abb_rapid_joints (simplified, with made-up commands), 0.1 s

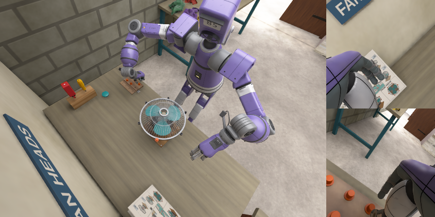R joints 82 71 -100 104 93 -91 -149, 257 -368 58, 0 0 -100, -100 -4 0, 12, tips 15 28 124, 15 67 126, 7 44 74, -10 40 66. L joints 56 62 -8 115 69 -87 14, 477 320 360, 10 -3 -99, -96 25 -11, 64, tips 15 -7 124, 24 -86 125, 7 -87 125, -10 -40 66. Torso joints 492. Base. Camera 760 291 1040, -41 -30 -86, -70 71 8
T_ROB_R: MoveAbsJ [82.5,71.5,-99.9,104.5,92.7,-91.1,-149.3], v10, fine, tool0;
T_ROB_R: g_MoveTo 12.1;
T_ROB_R: Set_thumb [15.0,28.0,124.0];
T_ROB_R: Set_index [15.0,66.5,125.6];
T_ROB_R: Set_middle [6.7,43.6,74.3];
T_ROB_R: Set_ring [-9.8,40.0,65.7];
T_ROB_L: MoveAbsJ [56.1,62.2,-7.6,114.7,69.1,-87.5,14.4], v10, fine, tool0;
T_ROB_L: g_MoveTo 64.4;
T_ROB_L: Set_thumb [15.2,-6.7,124.4];
T_ROB_L: Set_index [23.9,-85.7,125.3];
T_ROB_L: Set_middle [6.7,-86.5,125.4];
T_ROB_L: Set_ring [-9.9,-40.2,66.0];
Set_torso [492.0];
Set_base [0.0,0.0,0.0];

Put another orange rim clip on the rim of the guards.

T_ROB_R: MoveAbsJ [83.3,71.4,-101.0,104.5,92.7,-90.7,-149.1], v50, fine, tool0;
T_ROB_R: g_MoveTo 12.2;
T_ROB_R: Set_thumb [15.1,27.7,124.1];
T_ROB_R: Set_index [14.8,65.5,125.2];
T_ROB_R: Set_middle [6.6,43.6,74.5];
T_ROB_R: Set_ring [-9.9,40.2,65.6];
T_ROB_L: MoveAbsJ [56.3,62.2,-7.6,114.8,69.2,-87.6,14.5], v20, fine, tool0;
T_ROB_L: g_MoveTo 64.7;
T_ROB_L: Set_thumb [15.3,-6.5,124.3];
T_ROB_L: Set_index [23.8,-85.3,125.3];
T_ROB_L: Set_middle [6.7,-86.7,125.4];
T_ROB_L: Set_ring [-9.9,-40.2,66.1];
Set_base [0.0,-0.1,0.0];
